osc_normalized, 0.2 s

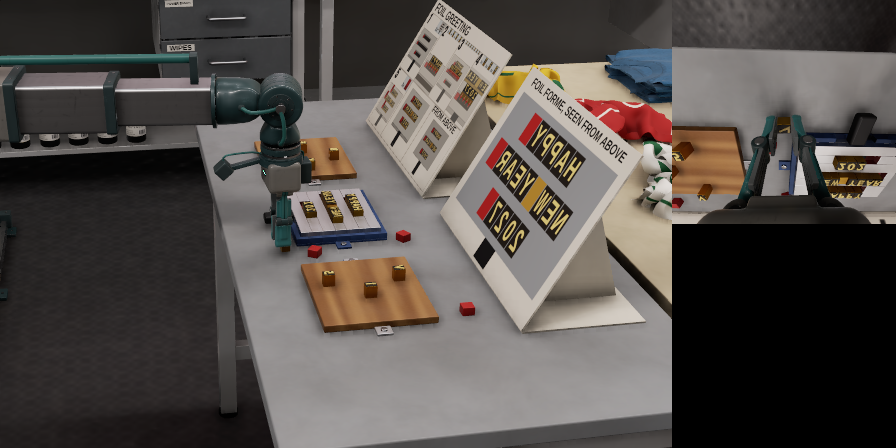R 753 -114 33, 0 0 -100, -5 100 0, 17. Base. Camera 482 -1742 808, 20 89 -42, 98 -21 2

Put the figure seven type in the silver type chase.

[0.013, 0.025, 0.167, 0.000, 0.000, -0.078, 0.85, 0.000, 0.000, 0.000]
